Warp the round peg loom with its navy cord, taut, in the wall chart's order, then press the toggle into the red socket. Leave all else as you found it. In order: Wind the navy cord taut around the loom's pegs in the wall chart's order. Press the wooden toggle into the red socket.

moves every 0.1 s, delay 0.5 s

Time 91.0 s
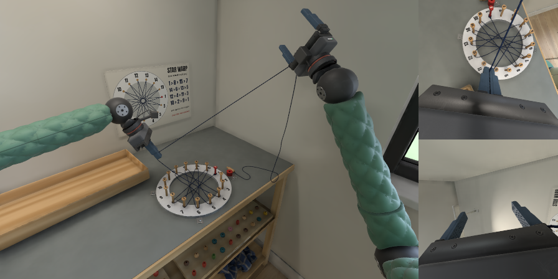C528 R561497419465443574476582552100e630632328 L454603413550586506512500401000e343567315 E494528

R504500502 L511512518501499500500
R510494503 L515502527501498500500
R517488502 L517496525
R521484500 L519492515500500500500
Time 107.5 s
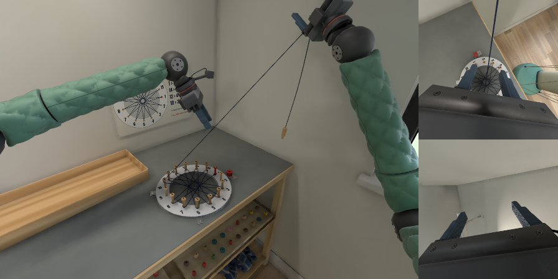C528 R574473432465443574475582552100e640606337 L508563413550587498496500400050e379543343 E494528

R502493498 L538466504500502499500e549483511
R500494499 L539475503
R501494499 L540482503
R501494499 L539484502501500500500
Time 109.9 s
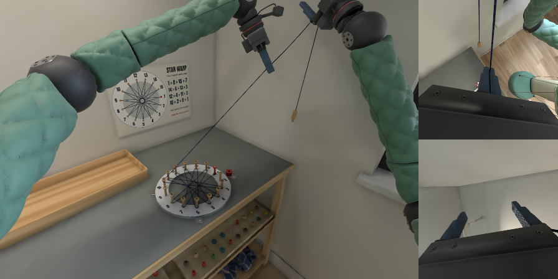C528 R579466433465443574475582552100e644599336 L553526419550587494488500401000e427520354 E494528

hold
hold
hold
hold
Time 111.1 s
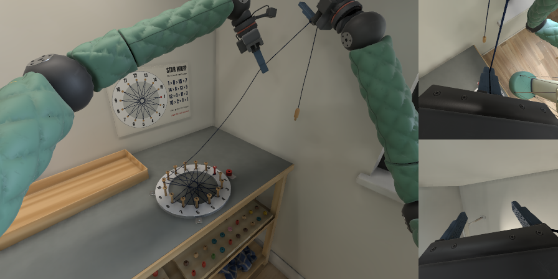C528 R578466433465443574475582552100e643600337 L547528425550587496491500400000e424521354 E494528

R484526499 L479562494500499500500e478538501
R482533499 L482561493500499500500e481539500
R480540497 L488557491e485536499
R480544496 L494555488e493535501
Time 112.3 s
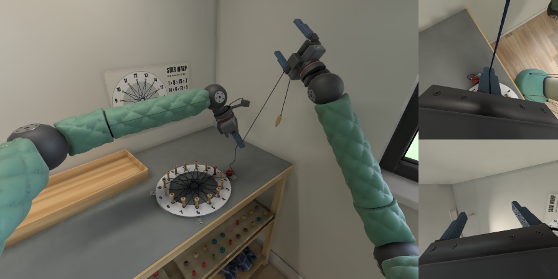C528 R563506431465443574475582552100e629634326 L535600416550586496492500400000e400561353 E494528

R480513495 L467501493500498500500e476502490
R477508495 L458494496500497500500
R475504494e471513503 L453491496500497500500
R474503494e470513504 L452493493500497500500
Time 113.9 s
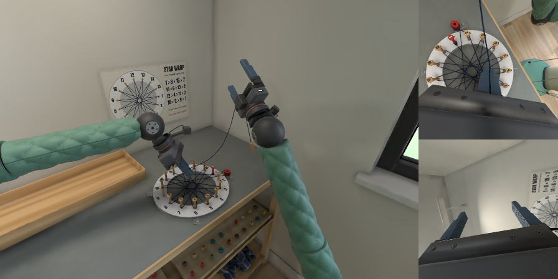C528 R526527418465443574475582551100e591659319 L487609393554584501498503400000e351567323 E494528

L492493497
L493493498
L493493498
L494494498
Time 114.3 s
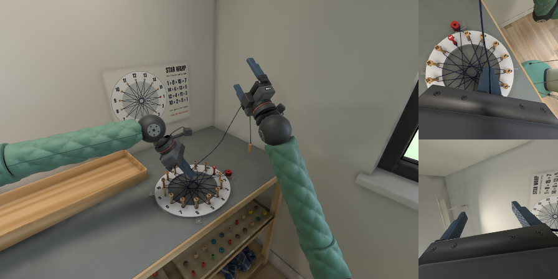C528 R530527420465443574475582552100e594658320 L488610393554584501498503400000e351567324 E494528

hold
L495495499
L496495499
hold
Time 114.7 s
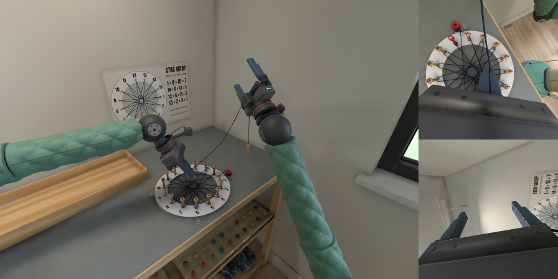C528 R530527420465443574475582552100e595658320 L488609394554584501498503400000e352567324 E494528

L497495499
hold
hold
L495496498
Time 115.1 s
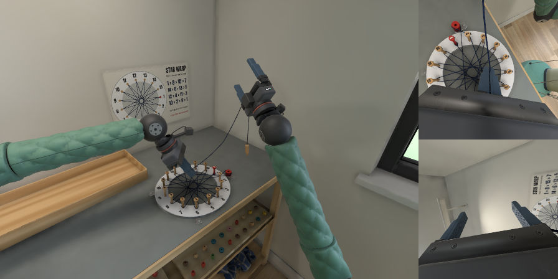C528 R530527420465443574475582552100e595658320 L489609394554584501498502400000e353567325 E494528

hold
hold
hold
hold
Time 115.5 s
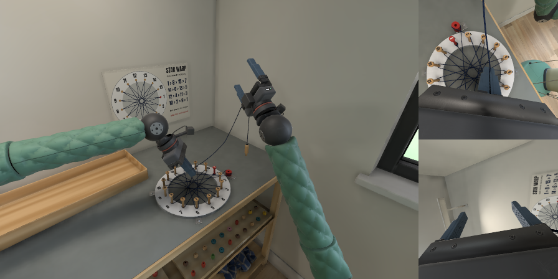C528 R530527420465443574475582552100e595658320 L489609395553585501498502400000e354567326 E494528

hold
hold
hold
hold
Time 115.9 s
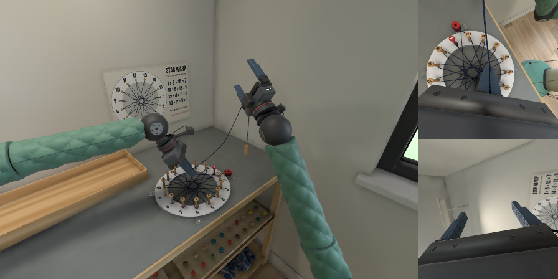C528 R530527420465443574475582552100e595658320 L489609395553585501498502400000e354567326 E494528

hold
hold
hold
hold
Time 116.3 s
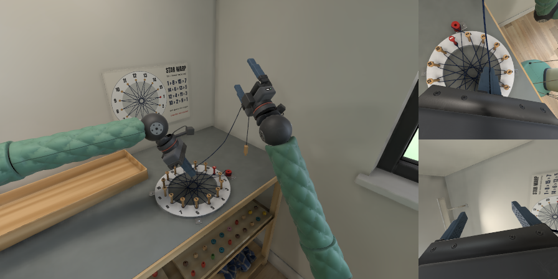C528 R530527420465443574475582552100e595658320 L489609395553585501498502400000e354567326 E494528

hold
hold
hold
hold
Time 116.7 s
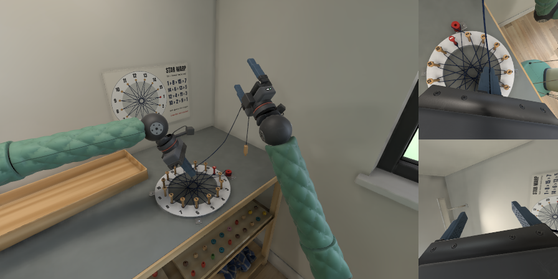C528 R530527420465443574475582552100e595658320 L489609395553585501498502400000e354567326 E494528

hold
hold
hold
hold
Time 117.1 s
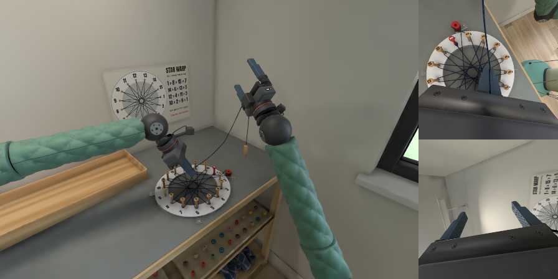C528 R530527420465443574475582552100e595658320 L489609395553585501498502400000e354567326 E494528

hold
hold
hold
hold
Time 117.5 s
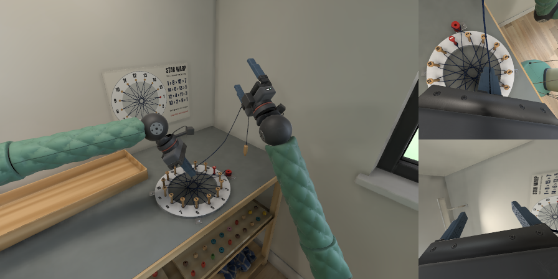C528 R530527420465443574475582552100e595658320 L489609395553585501498502400000e354567326 E494528

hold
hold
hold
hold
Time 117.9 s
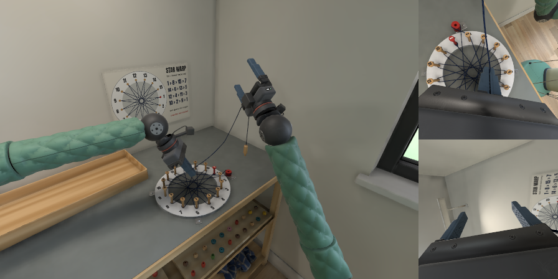C528 R530527420465443574475582552100e595658320 L489609395553585501498502400000e354567326 E494528

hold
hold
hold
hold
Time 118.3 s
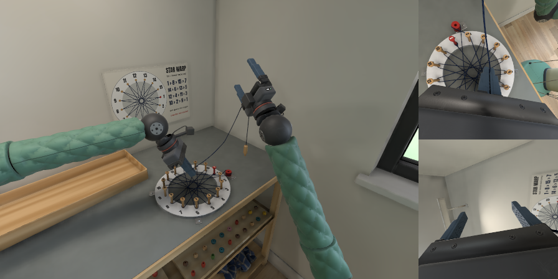C528 R530527420465443574475582552100e595658320 L489609395553585501498502400000e354567326 E494528

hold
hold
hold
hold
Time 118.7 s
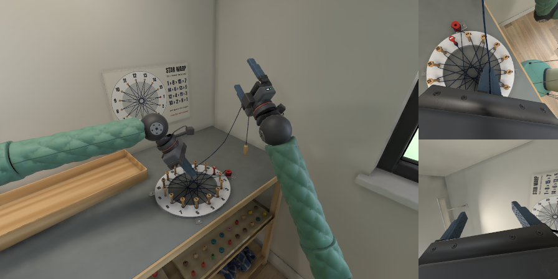C528 R530527420465443574475582552100e595658320 L489609395553585501498502400000e354567326 E494528

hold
R501496498 L507495489499502503500
R504494499 L519495480497503505500
R509491499 L529495476498504505500
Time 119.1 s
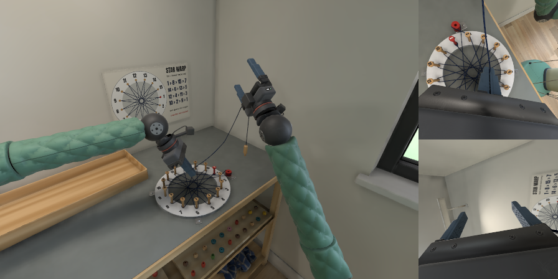C528 R530527420465443574475582552100e595658320 L489609395553585501498502400000e354567326 E494528

R512490500 L535496477499505503500e525496520
R515488500 L539496480499505501500e530498522
R516487501 L539494486499504500500e530500521
R517485501 L531490495500503500500
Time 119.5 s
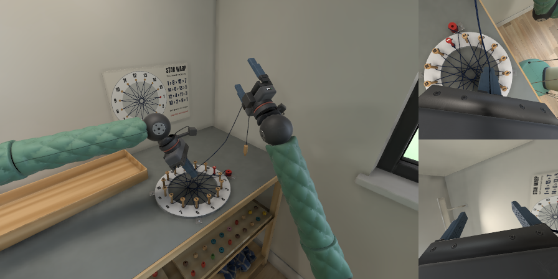C528 R531526420465443574475582552100e597658321 L494609391551586498496500400000e357566328 E494528

R517485500 L520485504
R517485500 L512476515500500500500
R516485500 L508469523500498500500
R517485500 L506465528
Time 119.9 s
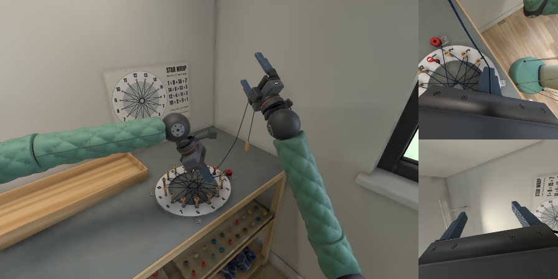C528 R537521421465443574475582552100e603654323 L509607383549587494489499401000e367564336 E494528

R517485500e515489504 L506466529500498500500
R517485500e515489503 L504471532500497500500e519488510
R516485500e516488503 L500477534500496500500e517490509
R516484500e517486502 L497481538501496500500e517494508
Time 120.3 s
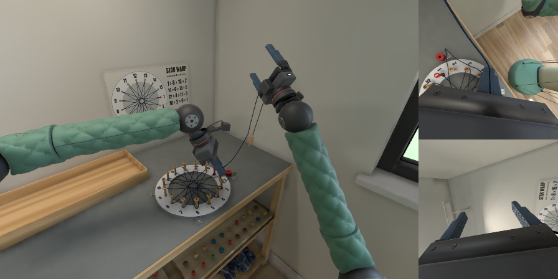C528 R545516422465443574475582552100e611648325 L515598390548587494489499401000e374559341 E494528

R516485500e517487501 L496484540501496500500e519497509
R517485500e517487501 L496484540500496500500e521497510
R517485500e517487501 L499485539500496500500e524497511
R516485500e516486500 L508487536501497500500e531498513
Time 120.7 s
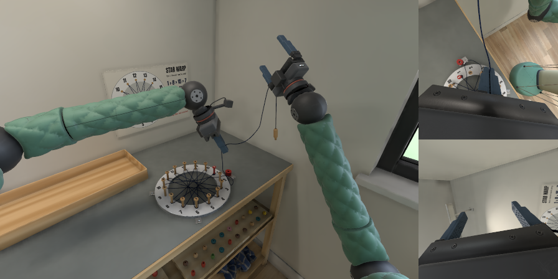C528 R553510422465443574475582552100e619642326 L517586404548587495493499400000e381552345 E494528

R516485500e516486499 L517489533501498500500e538498515
R517485500e516487499 L523491531e543499515
R517485500e516486500 L526492528501499500500e546499514
R516485500e516486499 L531493517501500500500e544500512
